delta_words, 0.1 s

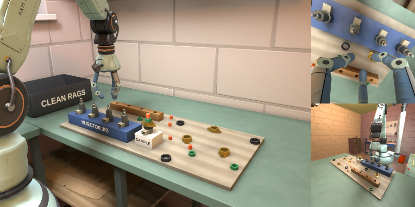R -176 268 893, -1 100 0, -72 0 69, 40, tips 0 -28 147, 24 14 147, -24 14 147. Base. Camera 398, -1 33 94, 100 2 0

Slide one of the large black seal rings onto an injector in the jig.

R right 24 down 4 near 5 cw 8 open 1i500500500m500500500 B500500500
